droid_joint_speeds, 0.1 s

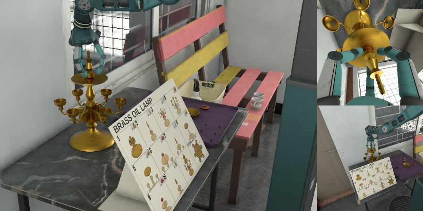R joints -30 49 39 -19 -73 -127, 554 270 269, -26 9 -96, -90 33 28, 38, tips 0 -27 152, 24 14 152, -24 14 153. Torso joints 833. Base. Camera -355 1245 718, 49 -77 -40, -84 -55 3

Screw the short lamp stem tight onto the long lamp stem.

[0.03, -0.02, 0.03, 0.77, 0.38, -1.96, 0.74, 0.000, 0.000, 0.000, 0.000, 0.000, 0.000, 0.000, 0.000, 0.000, 0.000, 0.000, 0.000, 0.00]
